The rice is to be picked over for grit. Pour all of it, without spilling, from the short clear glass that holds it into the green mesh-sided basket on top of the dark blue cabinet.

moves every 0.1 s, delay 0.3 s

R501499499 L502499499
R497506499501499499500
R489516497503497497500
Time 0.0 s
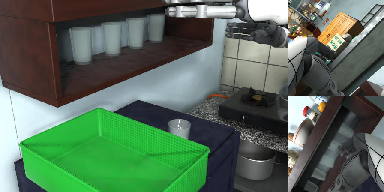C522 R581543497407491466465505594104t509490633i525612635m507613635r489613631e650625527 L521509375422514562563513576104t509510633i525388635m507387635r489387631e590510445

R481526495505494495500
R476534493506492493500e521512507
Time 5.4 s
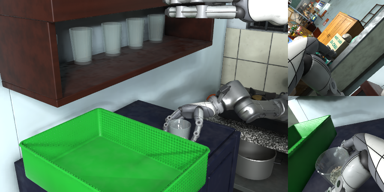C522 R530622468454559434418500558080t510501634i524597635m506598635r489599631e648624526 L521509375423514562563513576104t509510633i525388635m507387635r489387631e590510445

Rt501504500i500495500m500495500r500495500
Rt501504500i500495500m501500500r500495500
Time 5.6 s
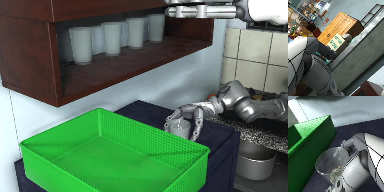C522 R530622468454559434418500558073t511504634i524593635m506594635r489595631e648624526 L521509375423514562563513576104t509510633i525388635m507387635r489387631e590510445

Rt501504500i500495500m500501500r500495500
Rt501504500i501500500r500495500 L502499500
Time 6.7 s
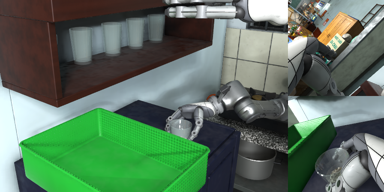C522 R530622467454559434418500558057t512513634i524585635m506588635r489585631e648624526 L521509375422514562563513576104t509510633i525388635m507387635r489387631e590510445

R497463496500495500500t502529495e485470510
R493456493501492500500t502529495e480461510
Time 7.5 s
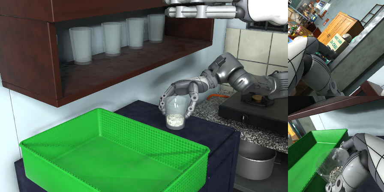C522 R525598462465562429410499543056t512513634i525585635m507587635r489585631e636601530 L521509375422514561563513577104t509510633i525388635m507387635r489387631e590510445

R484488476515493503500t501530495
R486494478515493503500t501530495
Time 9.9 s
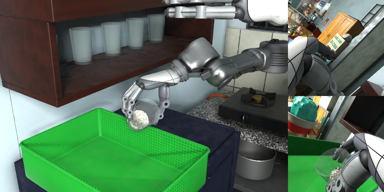C522 R500592435469594482407467483056t512513634i525585635m507587635r489585631e612566498 L521509375422514562563513577104t509510633i525388635m507387635r489387631e590510445

R499503495512492510500t500530494
R500502495512491510500t500530495
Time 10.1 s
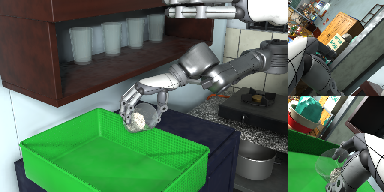C522 R498594434464593490411463473056t512513634i525585635m507587635r489585631e612566496 L521509375422514562563513576104t509510633i525388635m507387635r489387631e590510445

R501501496512492510500t500530495
R501499496511492510500t500530495
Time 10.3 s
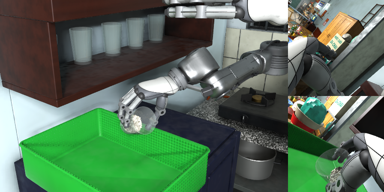C522 R497595433460592496415461466056t512513634i525585635m507587635r489585631e612566495 L521509375422514562563513576104t509510633i525388635m507387635r489387631e590510445

R502498496511493510500t500530494
R503498497510493510500t500530494
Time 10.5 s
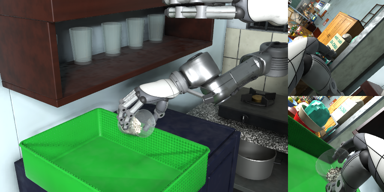C522 R496596432452587503422458454056t512513634i525585635m507587635r489585631e612567495 L521509375423514562563513576104t509510633i525388635m507387635r489387631e590510445

R504497497509494510500t500530495
R504497498508494509500t500530495
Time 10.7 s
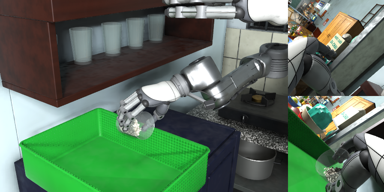C522 R496596431445583507428457446056t512513634i525585635m507587635r489585631e612568495 L521509375423514562563513576104t509510633i525388635m507387635r489387631e590510445

R504498498507495509500t503531494i499481497m500491498r500496500
R504498499507495509500t503531494
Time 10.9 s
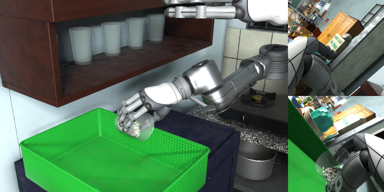C522 R495596430438578511434456439056t512513634i525585635m507587635r489585631e612570496 L521509375423514562563513576104t509510633i525388635m507387635r489387631e590510445

R505498498507495508500t503531494
R505497498507496508500t503531494
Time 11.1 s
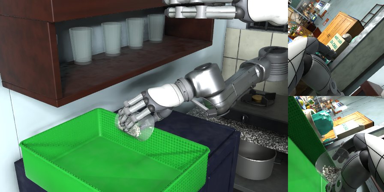C522 R496595430432573513440456433056t512513634i525585635m507587635r489585631e612572497 L521509375423514562563513576104t509510633i525388635m507387635r489387631e590510445

R505497498506496509500t503532494
R506497498506495510500t503532494
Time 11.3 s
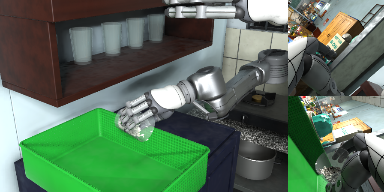C522 R496595430428569514444456430056t512513634i526584635m507587635r489585631e613575498 L521509375423514562563513576104t509510633i525388635m507387635r489387631e590510445

R506497499506495509500t503532494m499490498
R506498499506496509500t503532494
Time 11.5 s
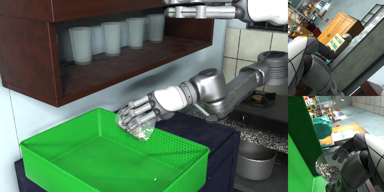C522 R496594429423562515451457424056t512513634i526584635m507587635r489585632e613577499 L521509375423514562563513576104t509510633i525388635m507387635r489387631e590510445

R506498499506496510500t503532494
R506497499506496510500t503532494
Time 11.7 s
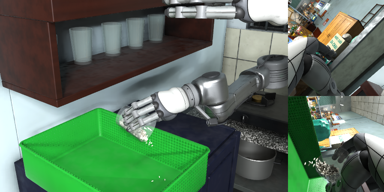C522 R497594429418555515457457421056t512513634i526584636m507587635r489585632e614580500 L521509375423514562563513576104t509510633i525388635m507387635r489387631e590510445

R506498499506496510500t503532494
R506498499506496510500t503532494
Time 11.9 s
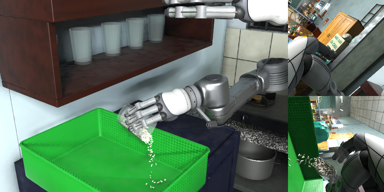C522 R498593428414549515462458417056t512513634i526584636m507587635r489585632e615583501 L521509375423514562563513576104t509510633i525388635m507387635r489387631e590510445

R507498500506497510500t503532494
R507498500505497509500t503532494e506519498
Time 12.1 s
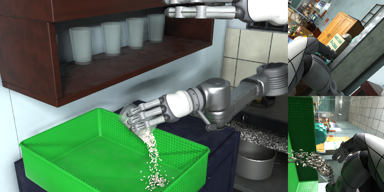C522 R498593428410542514468460414056t512513634i526584636m507587635r489585632e616588501 L521509375423514562563513576104t509510633i525388635m507387635r489387631e590510445

R506499500504497508500t503532494e505515498
Rt503532494
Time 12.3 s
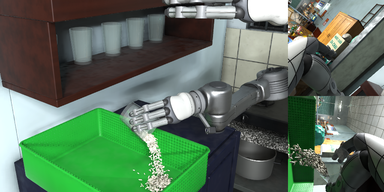C522 R499592428407534513474462412056t512513634i526584636m507587635r489585632e617592501 L521509375423514562563513576104t509510633i525388635m507387635r489387631e590510445

R502499500501500502500t503532494
Rt503532494
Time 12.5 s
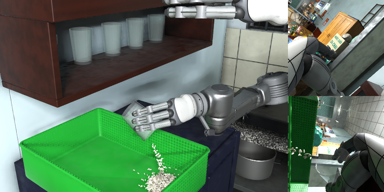C522 R500592427404527512478464409056t512513634i526584636m507587635r489585632e618596501 L521509375423514562563513576104t509510633i525388635m507387635r489387631e590510445

Rt503532494
Rt503532494
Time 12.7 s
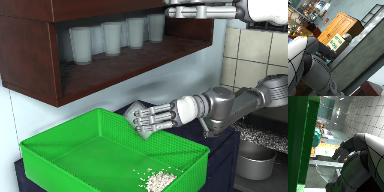C522 R501592428403523511481465409056t512513634i526584636m507587635r489585632e619598501 L521509375423514562563513576104t509510633i525388635m507387635r489387631e590510445

Rt503532494
R503497500t503532494
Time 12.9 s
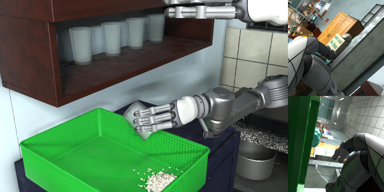C522 R501592427403522512481465408056t512513634i526584636m507587635r489585632e619599501 L521509375423514562563513576104t509510633i525388635m507387635r489387631e590510445

Rt503532494
Rt503532494
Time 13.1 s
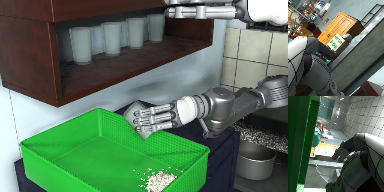C522 R501592427403522512481465408056t512513634i526584636m507587635r489585632e619599501 L521509375423514562563513576104t509510633i525388635m507387635r489387631e590510445

Rt503532494
Rt503532494
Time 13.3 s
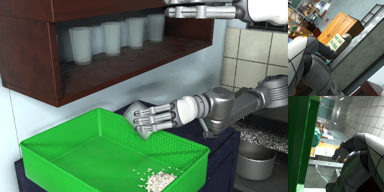C522 R501592427403522512481465408056t512513634i526584636m507587635r489585632e619598501 L521509375423514562563513576104t509510633i525388635m507387635r489387631e590510445

Rt503532494
R501498500498500497500t503532494
R499498501496502493500t503532494
R497498502494504489500t503532494
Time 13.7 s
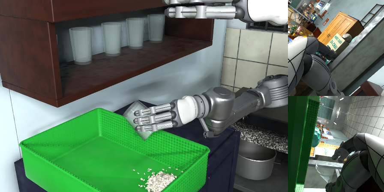C522 R501592427403522512481465408056t512513634i526584636m507587635r489585632e619598501 L521509375423514562563513576104t509510633i525388635m507387635r489387631e590510445

R496498501492505487500t503532494
R496499501491506486500t503532494
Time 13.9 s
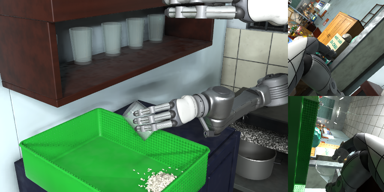C522 R500592427404526512479464409056t512513634i526584636m507587635r489585632e618597501 L521509375422514562563513576104t509510633i525388635m507387635r489387631e590510445

R496499502491506485500t503532494
R496499503490506485500t503532494
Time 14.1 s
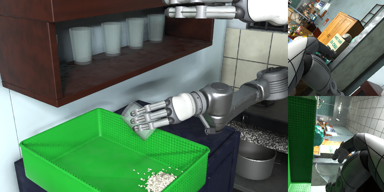C522 R499592428407535513473461412056t512513634i526584636m507587635r489585632e617591502 L521509375422514562563513577104t509510633i525388635m507387635r489387631e590510445

R496499503490507486500t503532494
R497499503490507486500t503532494
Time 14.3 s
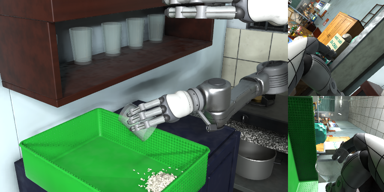C522 R498593428411543514466459415056t512513634i526584636m507587635r489585632e615585502 L521509375422514562563513577104t509510633i525388635m507387635r489387631e590510445

R498499503490507486500t503532494
R499499503489508487500t503532494
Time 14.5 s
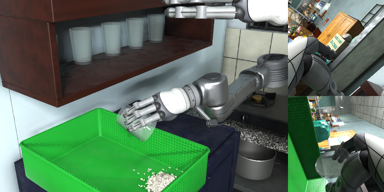C522 R497594429417555514458457420056t512513634i526584636m507587635r489585632e614579501 L521509375422514562563513577104t509510633i525388635m507387635r489387631e590510445

R500500503489508488500t503532494e497485492 Le499503501
R501499504489508488500t503532494
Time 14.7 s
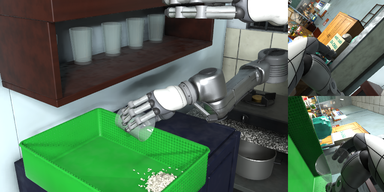C522 R496594429425564514449456426056t512513634i526584636m507587635r489585632e613574499 L521509375422514562563513577104t509510633i525388635m507387635r489387631e590510445

R502498505488508489500t503532494
R503497505488508489500t503532494
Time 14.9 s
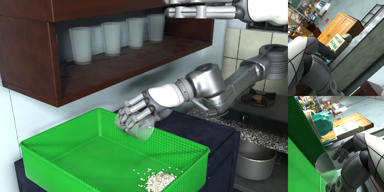C522 R496595430435575512438456435056t512513634i526584636m507587635r489585632e612570497 L521509375422514562563513577104t509510633i525388635m507387635r489387631e590510445

R503496505488508489500t503532494
R504495504488509490500t503532494
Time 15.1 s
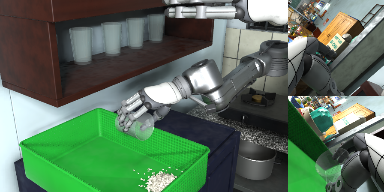C522 R496596431442581508430456443056t512513634i526584636m507587635r489585632e612567496 L521509375422514562563513577104t509510633i525388635m507387635r489387631e590510445

R506494504487509491500t503532494
R507492505487509491500t503532494
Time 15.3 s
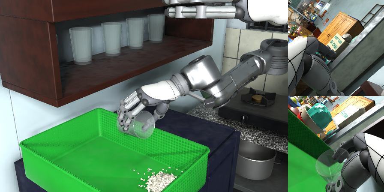C522 R496596432450587504423458452056t512513634i526584636m507587635r489585632e612565496 L521509375422514562563513576104t509510633i525388635m507387635r489387631e590510445

R508491507487509491500t503532494e501496504
R509489507486509492500t503532494e502496507
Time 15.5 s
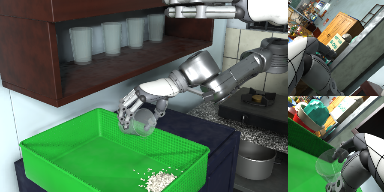C522 R497595432457590498417459462056t512513634i526584636m507587635r489585632e612564496 L521509375423514562563513576104t509510633i525388635m507387635r489387631e590510445

R509489508486509492500t503532494e502498507
R510489508486508492500t503532494e503501509
